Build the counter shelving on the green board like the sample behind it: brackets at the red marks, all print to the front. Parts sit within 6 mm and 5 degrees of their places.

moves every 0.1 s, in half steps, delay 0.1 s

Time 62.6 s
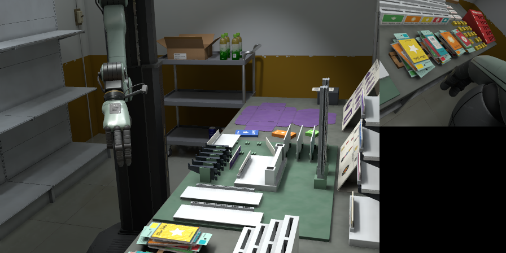C518 R442628600500600500511500401104t519494649i531618650m509618650r487548580e425601710

B485500500
B492500500
B498500503
B501500509
B501500517
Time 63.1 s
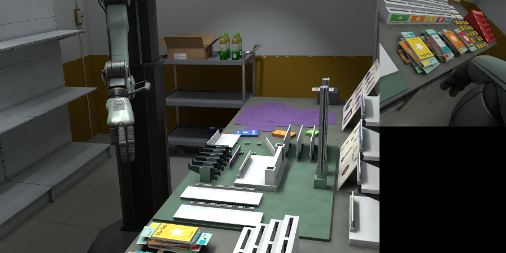C518 R444628605500600500512500401104t519494649i531618650m509618650r487548580e426601714

B500500525
R503498503 B500500532
B500500539
B500500546
B500500552
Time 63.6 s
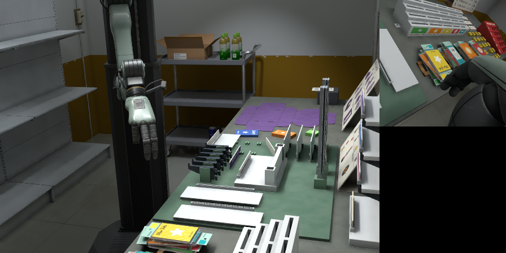C518 R466628609500600500524500403104t519494649i531618650m509618650r487548580e436601715

R502500499 B500500556
B500500559
B500500562
B500500564
R500500500 B500500565
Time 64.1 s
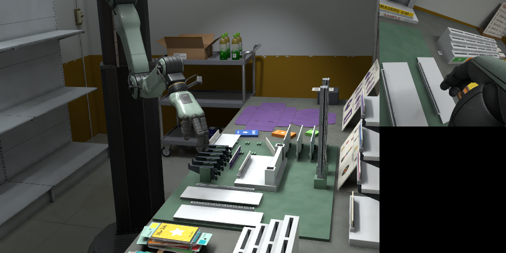C518 R504628623500600500545500411104t519494649i531618650m509618650r487548580e451601720

B500500565
B500500563
B500500560
B500500557
B500500553
